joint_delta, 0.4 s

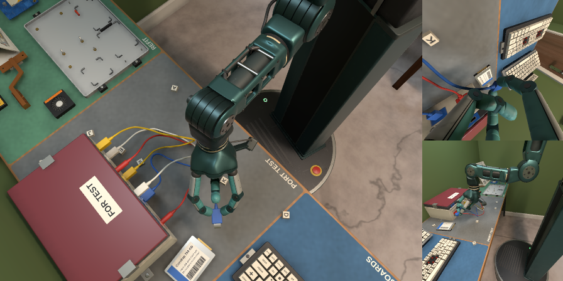R joints -21 -2 101 4 -95 -41, 400 203 907, 33 63 -70, 33 62 71, 27, tips 0 29 107, 15 9 152, -16 9 151. Torso joints 823. Base. Camera 444 300 1594, -15 -31 -94, -87 50 -3

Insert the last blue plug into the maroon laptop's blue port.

R463462552468501865485t500500500i476486483m524486484 B500500500
